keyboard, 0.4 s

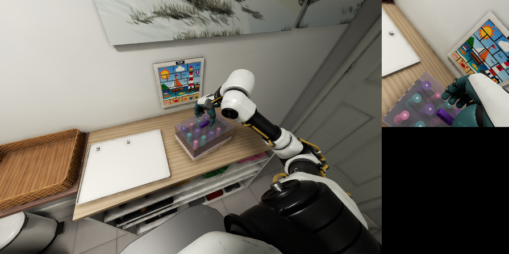R 59 390 417, 0 100 1, -64 0 77, 58, tips 15 11 125, 21 83 125, 4 83 126, -12 83 121, -27 86 109. Base. Head -29 46. Camera 641, 0 73 69, 100 0 0

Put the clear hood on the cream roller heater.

> a1
